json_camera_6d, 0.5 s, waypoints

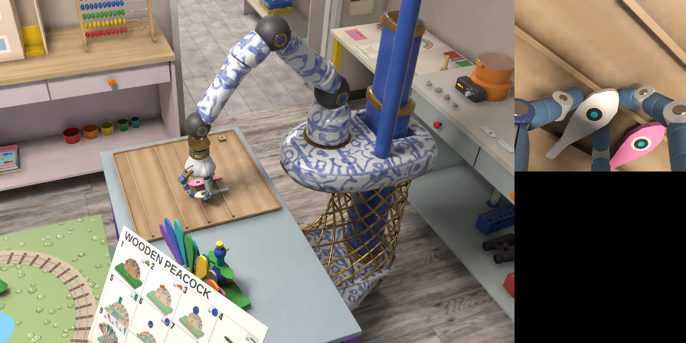R -171 67 1715, -1 78 62, -51 -54 67, 37, tips 0 -26 147, 22 14 147, -22 14 146. Base. Camera 1140, 2 -78 -62
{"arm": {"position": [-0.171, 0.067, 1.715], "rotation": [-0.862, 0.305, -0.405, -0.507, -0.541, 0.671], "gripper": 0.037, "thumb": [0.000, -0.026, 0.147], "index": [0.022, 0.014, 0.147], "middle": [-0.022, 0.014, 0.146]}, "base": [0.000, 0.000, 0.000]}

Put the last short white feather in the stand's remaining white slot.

{"arm": {"position": [-0.170, 0.052, 1.702], "rotation": [-0.862, 0.305, -0.405, -0.507, -0.541, 0.671], "gripper": 0.021, "thumb": [0.000, -0.020, 0.145], "index": [0.017, 0.009, 0.145], "middle": [-0.018, 0.009, 0.144]}, "base": [0.000, 0.000, 0.000]}
